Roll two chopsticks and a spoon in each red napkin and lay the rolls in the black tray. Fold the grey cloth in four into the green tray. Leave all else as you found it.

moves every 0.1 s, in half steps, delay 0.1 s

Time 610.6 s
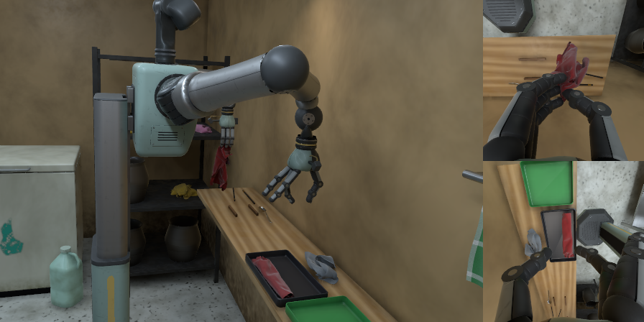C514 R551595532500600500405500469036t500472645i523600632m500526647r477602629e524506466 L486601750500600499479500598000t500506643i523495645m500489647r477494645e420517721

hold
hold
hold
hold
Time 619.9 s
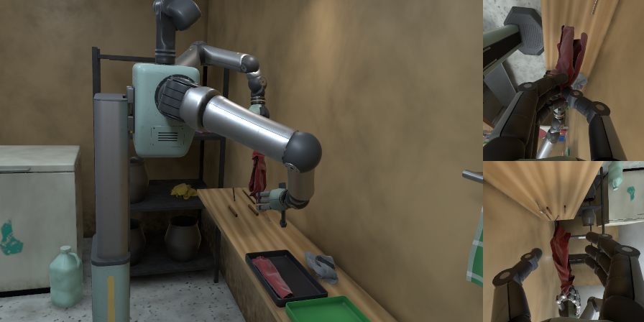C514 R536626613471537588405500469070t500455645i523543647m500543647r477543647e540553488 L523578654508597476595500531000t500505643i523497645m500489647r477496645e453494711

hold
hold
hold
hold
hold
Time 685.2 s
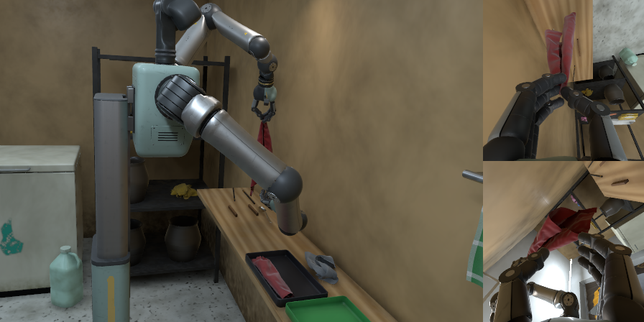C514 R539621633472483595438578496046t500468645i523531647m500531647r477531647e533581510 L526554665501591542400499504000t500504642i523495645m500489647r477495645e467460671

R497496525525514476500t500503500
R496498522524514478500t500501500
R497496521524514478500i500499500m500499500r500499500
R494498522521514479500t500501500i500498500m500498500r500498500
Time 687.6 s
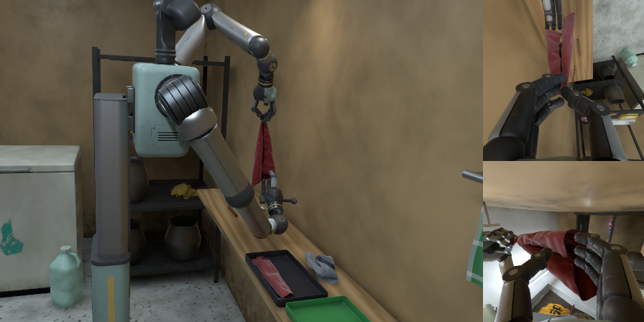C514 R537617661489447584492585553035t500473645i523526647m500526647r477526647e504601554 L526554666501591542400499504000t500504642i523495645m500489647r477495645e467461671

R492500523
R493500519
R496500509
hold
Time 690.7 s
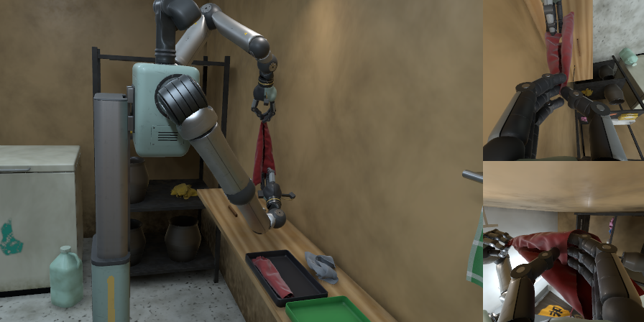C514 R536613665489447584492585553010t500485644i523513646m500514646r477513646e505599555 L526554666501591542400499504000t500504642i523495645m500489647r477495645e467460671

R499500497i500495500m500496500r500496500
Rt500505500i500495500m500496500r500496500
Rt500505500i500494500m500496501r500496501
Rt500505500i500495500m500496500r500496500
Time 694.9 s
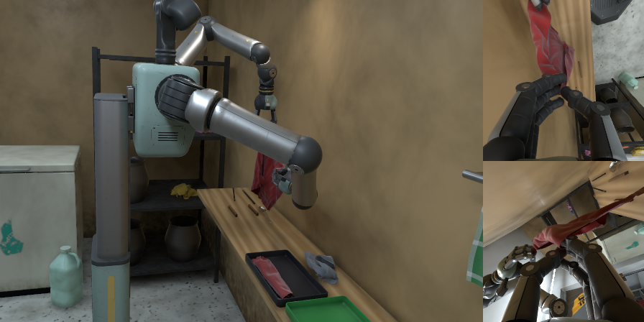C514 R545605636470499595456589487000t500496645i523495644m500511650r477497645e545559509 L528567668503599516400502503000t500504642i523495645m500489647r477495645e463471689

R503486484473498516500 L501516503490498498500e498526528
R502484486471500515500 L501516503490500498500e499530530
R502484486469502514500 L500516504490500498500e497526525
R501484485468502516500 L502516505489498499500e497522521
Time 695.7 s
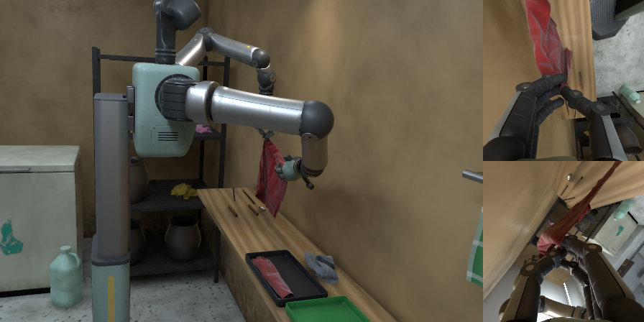C514 R547599629469533589435561455000t500496645i523495644m500511650r477497645e548535501 L529574670504600501400504500000t500504642i523495645m500489647r477495645e461481700

R501482489466510515500 L502516505489498499500
R501482489469512514500 L503516504490500498500
R501482489469512514500 L501516503490500498500
R501482489469514514500 L500516504489498499500e496528518
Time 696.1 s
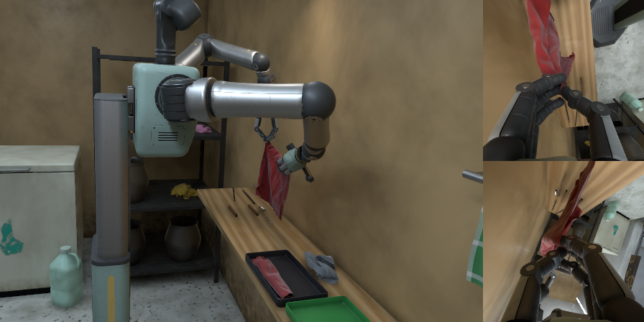C514 R548594626471552580423538448000t500496645i523495644m500511650r477497645e548521501 L531578671506600492400506499000t500504642i523495645m500489647r477495645e459488705

R501482489470516512500e496448514 L502516505489498499500e497532521
R500484491473516511500e496450518 L502516505492498498500e497528516
R500484491473516511500e496456518 L500516504492498498500
R500484491473516510500 L501514503492498498500
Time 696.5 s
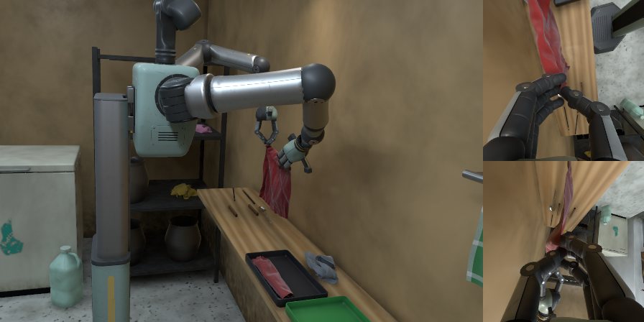C514 R549591624475565572415521452000t500496645i523495644m500511650r477497645e547513503 L531581672506599486400506497000t500504642i523495645m500489647r477495645e458493708

R500484491476516509500 L501514503492498498500
R500486491477516507500 L501512503492498498500
R500488491480516506500 L501512503492498498500
R499490493480514504500 L499512502494500499500
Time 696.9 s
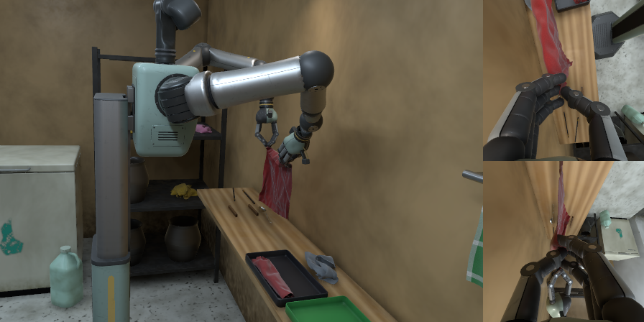C514 R549588622479575562409508460000t500497645i523495644m500511650r477497645e546506507 L532584673507598479400506495000t500504642i523495645m500489647r477495645e457496711

R499490493482514505500 L500510500494500499500
R500490496485512504500 L500508500e499516506
R498496495 L498506499497498501500
L498502499
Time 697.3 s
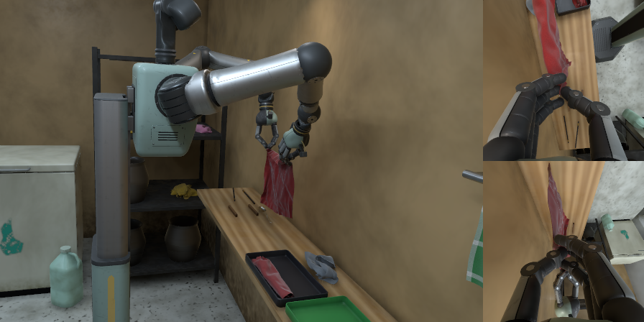C514 R549586621482582555405500469000t500497645i523495644m500511650r477497645e545500511 L532586674507597475400506494000t500504642i523495645m500489647r477495645e456500712

R499502497500500500500
hold
hold
hold
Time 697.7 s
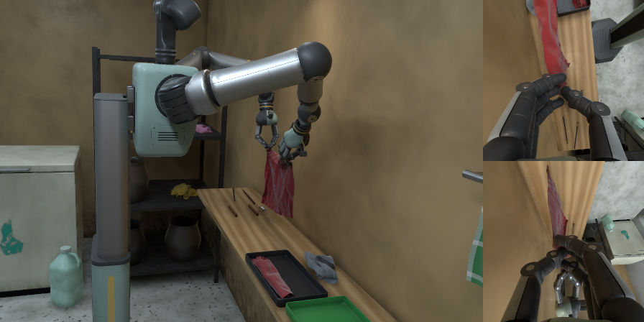C514 R550586621482582555405500469000t500497645i523495644m500511650r477497645e545500511 L532586674507597475400506494000t500504642i523495645m500489647r477495645e456500712

hold
L498500495
hold
hold
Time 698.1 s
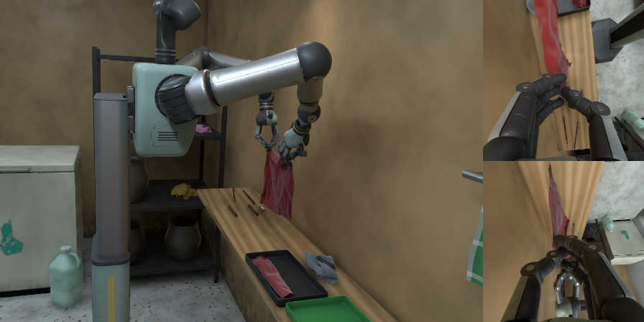C514 R550586621482582555405500469000t500497645i523495644m500511650r477497645e545500511 L532585673507597475400506494000t500504642i523495645m500489647r477495645e456500712

hold
hold
hold
hold
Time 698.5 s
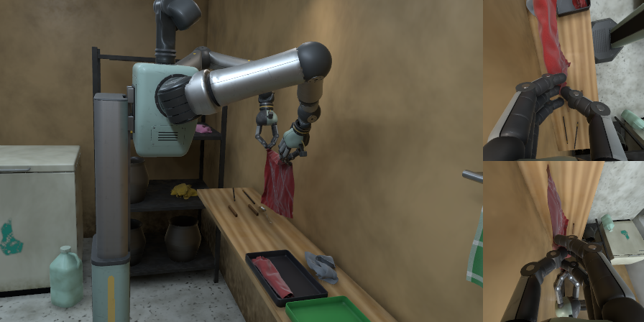C514 R550586621482582555405500469000t500497645i523495644m500511650r477497645e545500511 L532585673507597475400506494000t500504642i523495645m500489647r477495645e456500712

hold
hold
hold
hold
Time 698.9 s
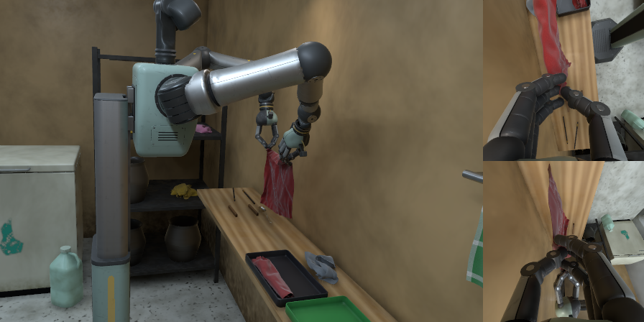C514 R550586621482582555405500469000t500497645i523495644m500511650r477497645e545500511 L532585673507597475400506494000t500504642i523495645m500489647r477495645e456500712

hold
hold
hold
hold
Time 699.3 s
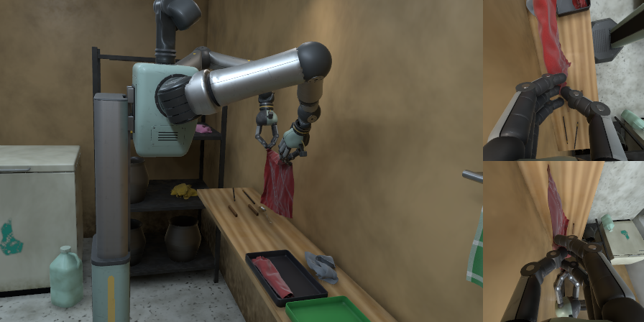C514 R550586621482582555405500469000t500497645i523495644m500511650r477497645e545500511 L532585673507597475400506494000t500504642i523495645m500489647r477495645e456500712

hold
R505504498500500496500 L504506500502500496500
R513510500499500493500 L513512502503500493500
R519514502498500490500 L518514504504500491500
R523516502499502488500 L522516506505500489500
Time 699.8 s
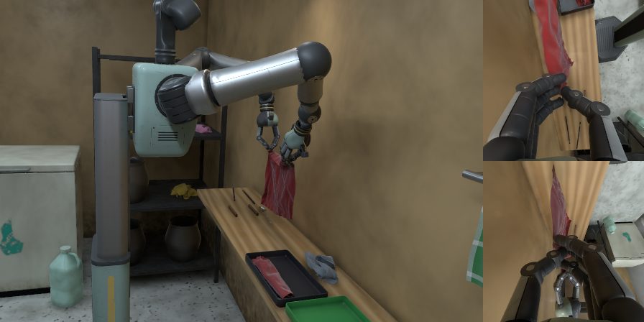C514 R553588622486583554405504469000t500497645i523495644m500511650r477497645e545500512 L535587674511597477401510494000t500504642i523495645m500489647r477495645e457501712

R525518503500502487500 L524518505506500487500
R528518502501500485500 L527518504506500487500
R530518501499500484500e500496513 L527520504506500487500
R530520501500502482500e500496518 L529522505507500486500
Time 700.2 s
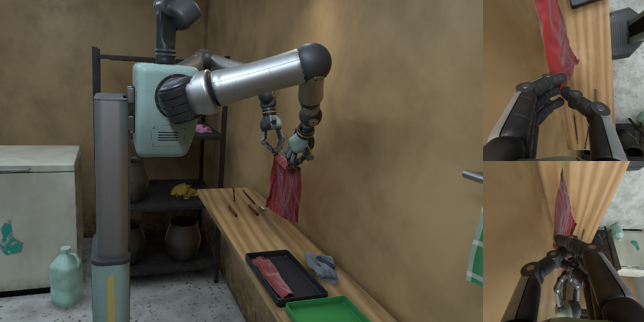C514 R559591622495584554406514469000t500497645i523495644m500511650r477497645e545500515 L542591676520596481402519495000t500504642i523495645m500489647r477495645e458503713

R531520504500502482500e501500516 L530522507506500483500
R531522504500502482500e503504517 L530522507506500483500
R531522504500502482500 L530522507507498486500
R532520502499502484500 L531522506507498486500
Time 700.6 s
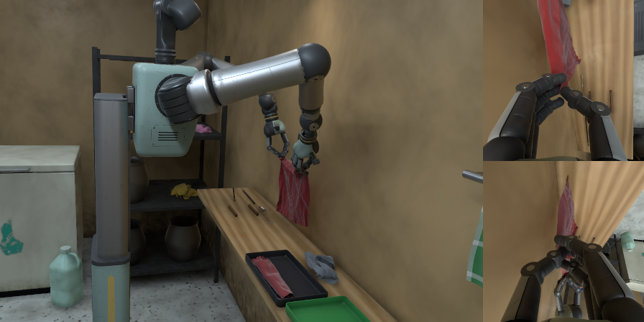C514 R567596624508584553408527470000t500498644i523495644m500512650r477497645e546501518 L549596678531594486405531496000t500504642i523495645m500488647r477496645e460506713

R530522501499502484500 L530522503507500486500
R528520502501502485500 L527520504506500487500
R525516503500502487500 L524518505506500487500
R523516502500502487500 L522516504504498486500
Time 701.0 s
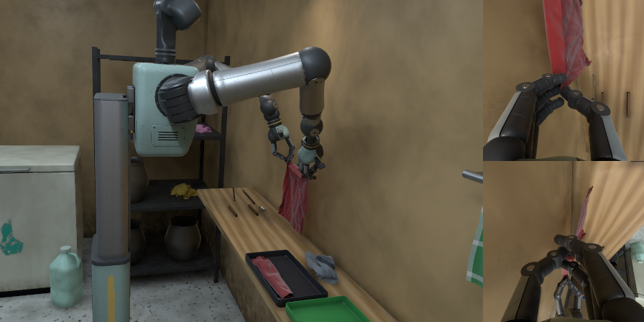C514 R574600625517583552411536471000t500498644i523495644m500512650r477497645e547503522 L556601679540591491408540498000t500504642i523495645m500488647r477496645e462509713

R520514500499502488500e505520503 L518514504503498488500e503520504
R516512499500502491500e507524499 L514512504503500493500e504520502
R510506498e503514499 L508506502e504512502
L501502498501500498500
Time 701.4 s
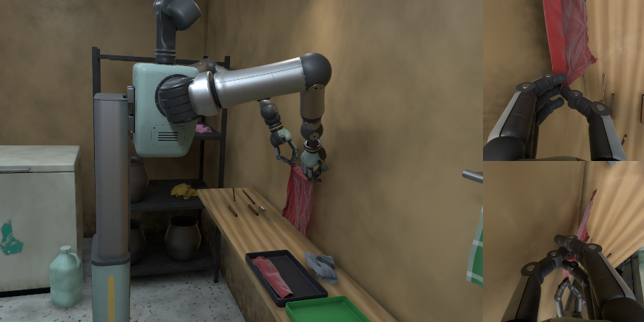C514 R578602625523582552414542472000t500498644i523495644m500512650r477497645e547506522 L559603680545589492411545498000t500504642i523495645m500488647r477496645e462512714

R499500497501500498500 L497500496
R496500498
hold
hold
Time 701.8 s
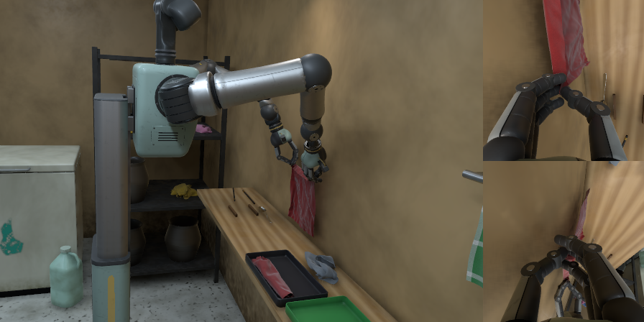C514 R578602625524582552414543472000t500498644i523495644m500512650r477497645e548507522 L559603680545589493411545498000t500504642i523495645m500488647r477496645e462513714

hold
R499502497
R497502496
hold
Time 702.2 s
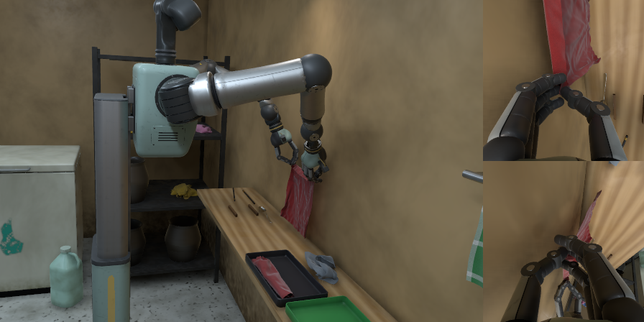C514 R578602625524582552414542472000t500498644i523495644m500512650r477497645e548507522 L559603680545589493411545498000t500504642i523495645m500488647r477496645e462513714

hold
hold
hold
hold
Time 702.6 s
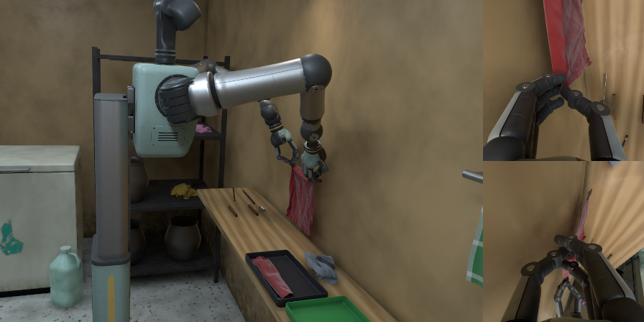C514 R578602625524582552414542472000t500498644i523495644m500512650r477497645e548507522 L559603680545589493411545498000t500504642i523495645m500488647r477496645e462513714

hold
hold
hold
hold
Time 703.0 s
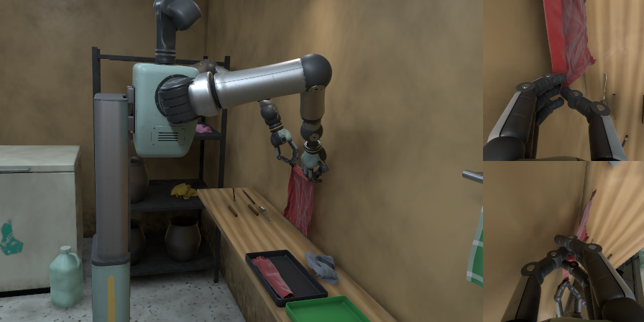C514 R578602625524582552414542472000t500498644i523495644m500512650r477497645e548507522 L559603680545589493411545498000t500504642i523495645m500488647r477496645e462513714

hold
R499504497 L498504499
R497522496 L496522498
R495540497 L495540497
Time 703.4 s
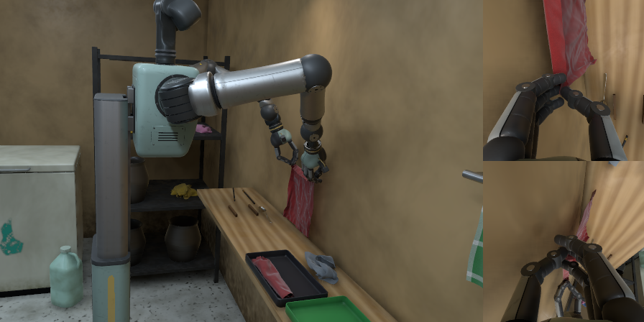C514 R578604625524582552414542472000t500498644i523495644m500512650r477497645e548508522 L559605680545589493411545498000t500504642i523495645m500488647r477496645e462514714

R495550497 L493552497
R493552497e509540504 L493552497
R486544496e509546495 L485544495
R482534491 L479534492
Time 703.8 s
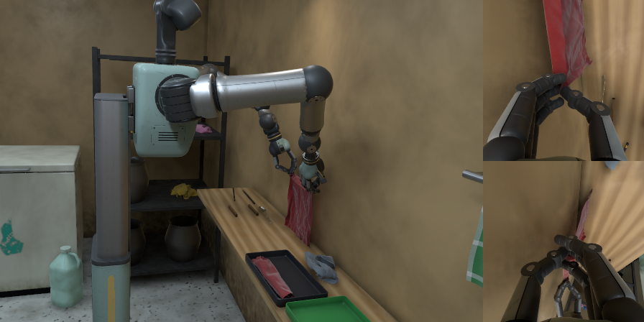C514 R577614625523582552414542472000t500498644i523495644m500512650r477497645e549514523 L558615680545589493411545498000t500504642i523495645m500488647r477496645e464518714

R475528488 L474526490e487528509
R468524489 L468524487
R466526488 L466526488
R468526489 L468526489
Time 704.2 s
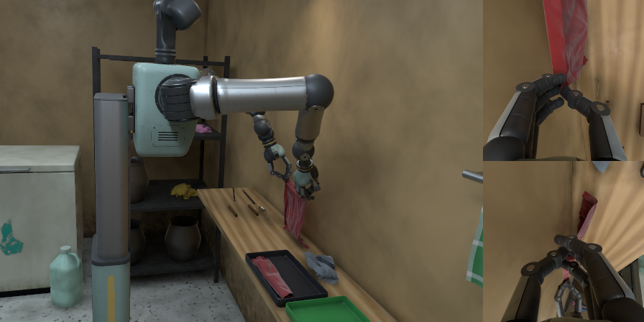C514 R570621623524582552414543472000t500498644i523495644m500512650r477497645e550520520 L551621678545589493411545498000t500504642i523495645m500488647r477496645e460523716

R470526488 L469526490
R470528488 L472526489
R472528489 L470528488
R470530488497500501500 L469530490
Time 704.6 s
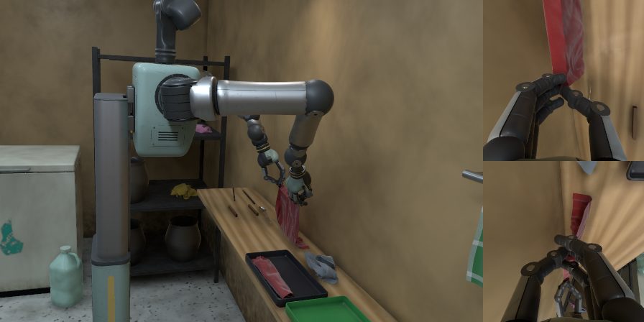C514 R565626621524582552414543472000t500498644i523495644m500512650r477497645e550523520 L546626676545589493411545498000t500504642i523495645m500488647r477496645e458526717

R469530490 L469530490
R469530490497502501500 L470532488499500502500
R469530490e502524501 L472530489
R470530488497500501500e501532494 L471532491501500503500
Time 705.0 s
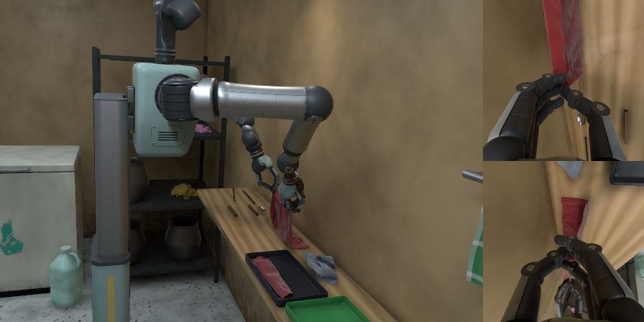C514 R558633619523583550413541472000t500498644i523495644m500512650r477497645e551529520 L539634674544589492410544498000t500504642i523495645m500488647r477496645e455530718

R472530489497500501500e499532497 L472530489e489522504
R472530489497502501500 L470530488499498502500e487524505
R469530490497502501500 L471528491499498502500
R469532490496502500500 L469532490501500503500
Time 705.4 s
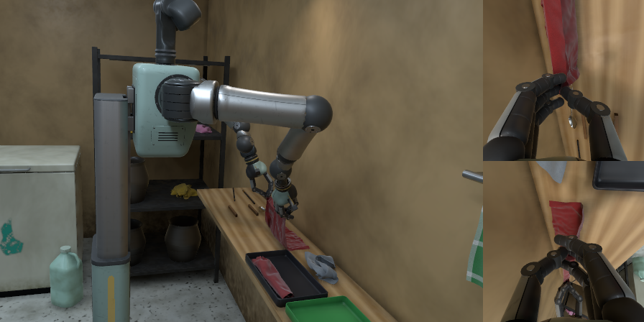C514 R552639616523585548413540472000t500498644i523495644m500512650r477497645e551534520 L533640672543590493410543497000t500504642i523495645m500488647r477496645e453535719

R469530490496502500500 L470532488
R472528489496500503500 L472530489499500502500
R470530488496500503500 L469530490
R469530490496502500500 L471528491501500503500
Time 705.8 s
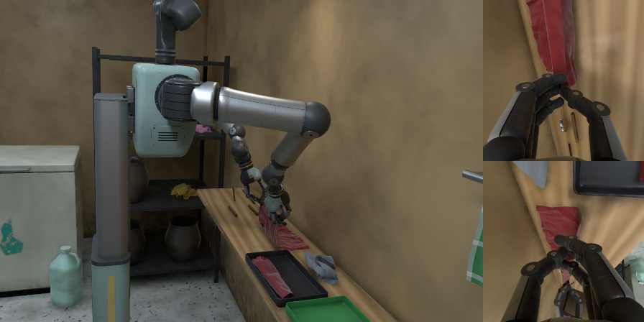C514 R547645615522586546412538471000t500498644i523495644m500512650r477497645e550537522 L527646670542591492409541498000t500504642i523495645m500488647r477496645e452537719

R471526491496502500500 L471528491
R472526489495502502500 L472528489501498503500e491522500
R472526489 L471526491e487522500
R470526488496502500500 L471524491501500503500
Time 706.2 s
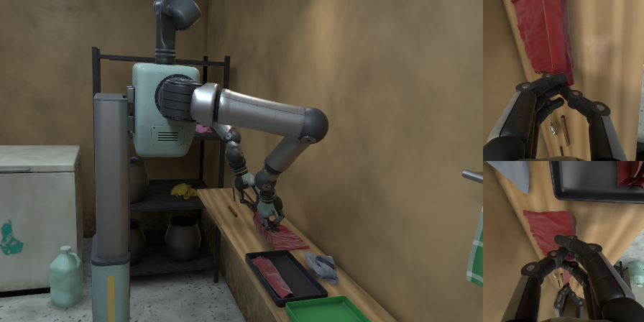C514 R540652613522588542411536471000t500498644i523495644m500512650r477497645e550543525 L520653668539592493408539497000t500504642i523495645m500488647r477496645e450542719

R470526488496502500500 L472524489
R471524491495500502500e496526505 L470524488499500502500
R471522491e493534497 L472522489500500504500
R472520489497502501500e494530495 L472522489
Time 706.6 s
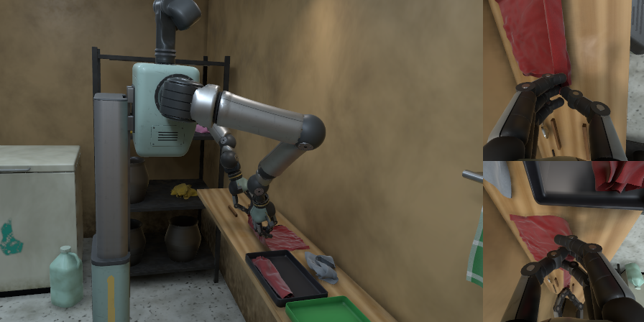C514 R533657611522589539411535471000t500498644i523495644m500512650r477497645e549549526 L514658666537593493407537497000t500504642i523495645m500488647r477496645e449545719

R472520489496502500500 L472520489501498503500
R469520490496502500500 L469520490
R469518490496502500500 L469520490504498502500
R468518489496502500500 L469518490505498503500
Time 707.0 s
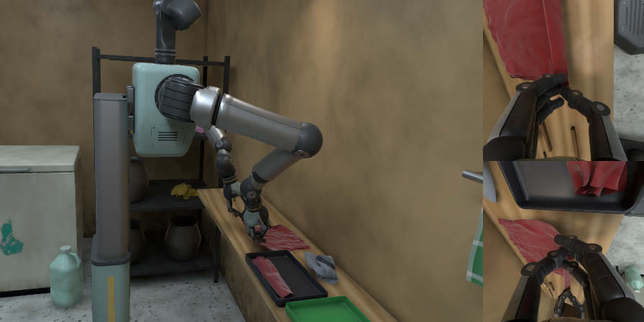C514 R527661609522591536410533471000t500499644i523495644m500512650r477497645e547553528 L508662664536593495407536497000t500504642i523495645m500488647r477496645e448547718

R469518490494502499500 L468516487505498504500e493520497
R470518488493502501500 L470516488505498504500
R472516489496502500500 L472516489505498504500
R474514490496500500500 L476514491
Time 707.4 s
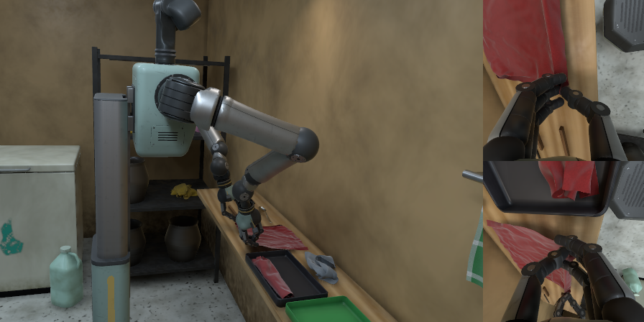C514 R521664607522592532410532471000t500500644i523495644m500513651r477497645e546557531 L502665661533594499406533497000t500504642i523495645m500488647r477496645e448551718

R477512492496500500500 L477514492504498502500
R481510493497502501500 L479512492504498502500
R489508495
hold
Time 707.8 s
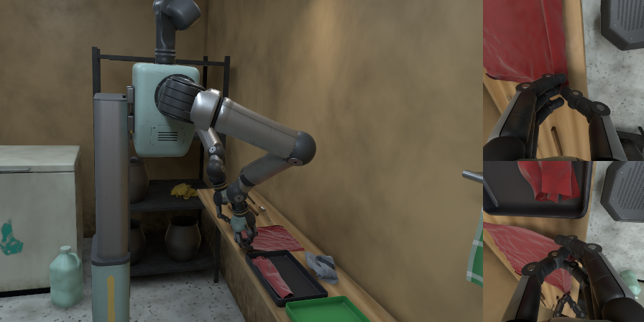C514 R517666605522593529409531471000t500500643i523495644m500513650r477497645e545560533 L498668660532595501405532496000t500504642i523495645m500488647r477496645e448553717

hold
hold
hold
hold
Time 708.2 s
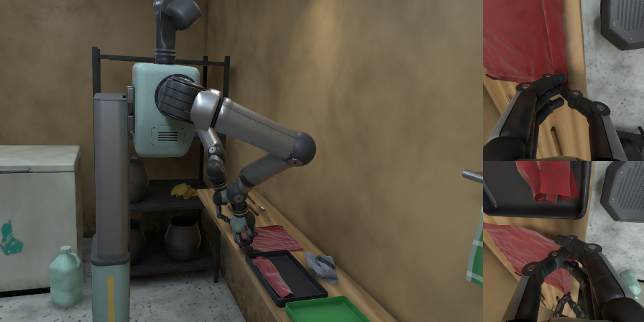C514 R517667605522593529409531471000t500500643i523495644m500513651r477497645e545560533 L498668660532595501405532496000t500504642i523495645m500488647r477496645e448553717

hold
hold
hold
hold
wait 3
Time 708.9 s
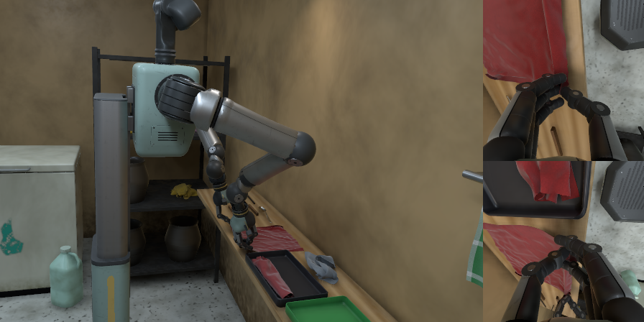C514 R517667605522593529409531471000t500500643i523495644m500513651r477497645e545560533 L498667660532595501405532496000t500504642i523495645m500488647r477496645e448553717

hold
hold
hold
hold
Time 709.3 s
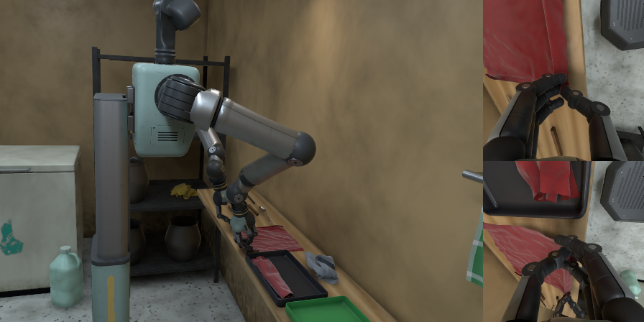C514 R517666605522593529409531471000t500501643i523495644m500513651r477497645e545560533 L498667660532595501405532496000t500504642i523495645m500488647r477496645e448553717

hold
hold
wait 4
R499506497 L498506499
R499510497 L498514499
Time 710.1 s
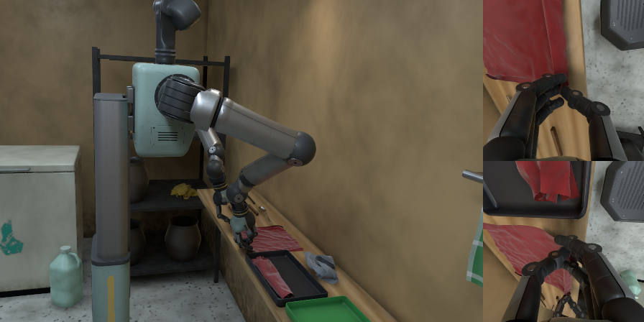C514 R517666605522593529409531471000t500501643i523495644m500513651r477497645e545560533 L498667660532595501405532496000t500504642i523495645m500488647r477496645e448553717

R499514497 L498518499
R501514498 L500518500
R501512498 L502514501
R501510498 L500510500
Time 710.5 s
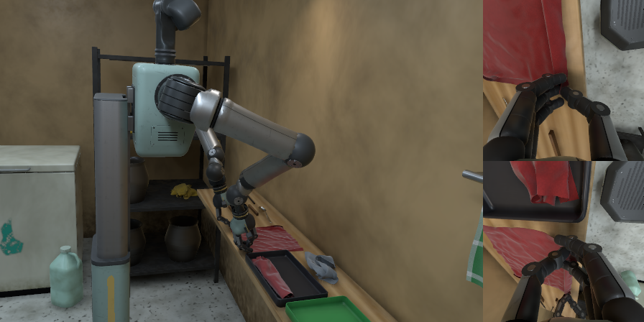C514 R517669605522593529409531471000t500501643i523495644m500513651r477497645e545561533 L498671660532595501405532496000t500504642i523495645m500488647r477496645e448555717

Rt500501499i500503501m500487495r500503501 L498506499t500499500i500499501m500506498r500499501
Rt500494501i500510502m500493496r500509502 Lt500504501i500497501m500503499r500497501
Rt500489502i500514502m500496496r500512502 L498502499t500507503i500495502m500502500r500495502
Rt500488502m500497496r500510501 Lt500507502
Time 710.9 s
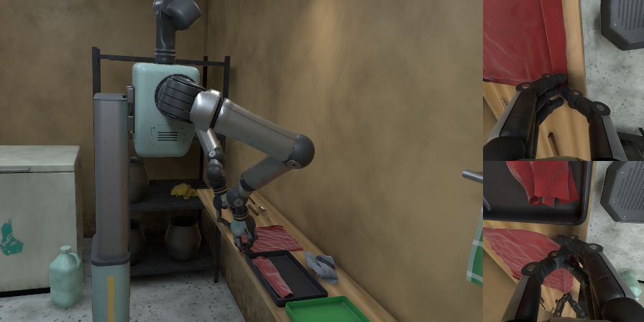C514 R517670605522593529409531471000t500499643i523498645m500513650r477500645e544562533 L498672660532595501405532496000t500505643i523494645m500489647r477495645e449555716

Rt500490502m500498497 Lt500506502
Lt500503501
Rt500498500 Lt500501500
Ri500502500m500502500r500502500 Lt500502500i500498500m500498500r500498500
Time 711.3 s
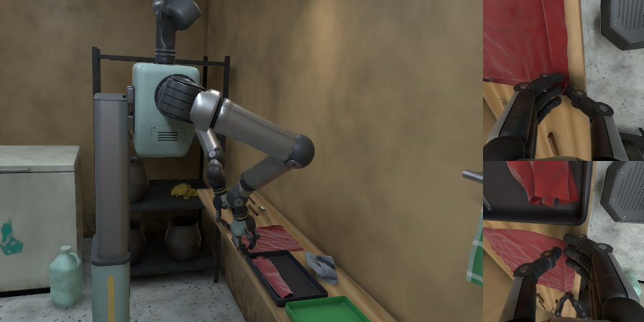C514 R517670605522593529409531471004t500487645i523510647m500510646r477510646e544562533 L498672660532595501405532496004t500512645i523490647m500490647r477490647e449555716

Rt500499499i500502500r500502500
R497502496t500499500i500502500m500502501
Rt500498500i500503500m500503501r500503500 L496500498t500502500i500497500m500497500r500497500
Rt500498500 Lt500502500i500498500
Rm500502500
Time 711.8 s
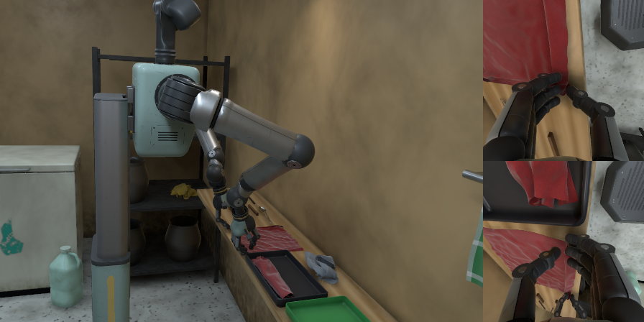C514 R517670605522593529409531471008t500486645i523512646m500512647r477512646e544562533 L498672660532595501405532496009t500514645i523488647m500488647r477488647e448555716

L498502499i500499500
R497500496t500498500i500502500m500502500r500502500 Lt500502500i500498500m500498500r500498500
Rt500498500 Lt500503500
L496502498
R498502499t500498500i500501500m500501500r500501500 Lt500503501i500499500r500499500
